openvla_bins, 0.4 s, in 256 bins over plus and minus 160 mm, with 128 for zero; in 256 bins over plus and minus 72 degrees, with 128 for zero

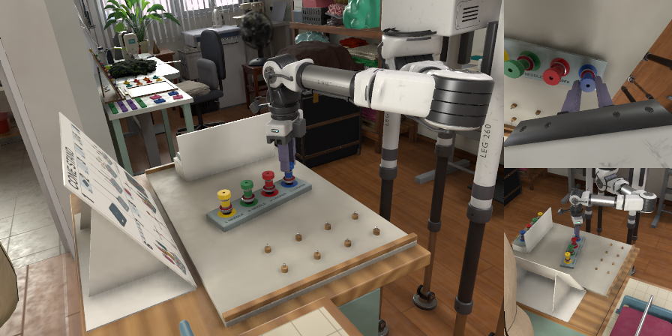R 87 -11 962, 10 89 44, 46 -44 77, 26. Base. Camera 501, -10 -89 -44

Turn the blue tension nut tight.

128 128 128 136 204 166 0 128 128 128
